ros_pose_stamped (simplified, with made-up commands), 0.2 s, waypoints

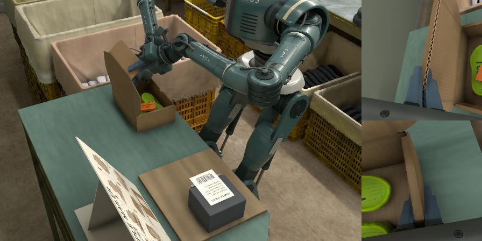R 448 -220 22, 55 -3 -84, -3 -100 2, 9. L 503 -39 233, 58 -60 -55, -67 2 -74, 2. Base. Camera 972 1055 966, -40 -67 -62, -87 50 2
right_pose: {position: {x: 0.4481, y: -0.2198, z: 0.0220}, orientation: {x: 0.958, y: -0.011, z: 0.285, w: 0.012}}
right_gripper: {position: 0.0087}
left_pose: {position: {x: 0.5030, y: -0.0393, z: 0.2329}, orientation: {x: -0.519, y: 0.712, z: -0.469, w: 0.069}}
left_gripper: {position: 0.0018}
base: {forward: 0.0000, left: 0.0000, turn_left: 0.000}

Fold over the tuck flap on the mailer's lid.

right_pose: {position: {x: 0.4489, y: -0.2224, z: 0.0178}, orientation: {x: 0.953, y: -0.010, z: 0.300, w: 0.034}}
right_gripper: {position: 0.0006}
left_pose: {position: {x: 0.5004, y: -0.0384, z: 0.2210}, orientation: {x: -0.441, y: 0.688, z: -0.550, w: 0.171}}
left_gripper: {position: 0.0000}
base: {forward: -0.0002, left: 0.0002, turn_left: 0.000}
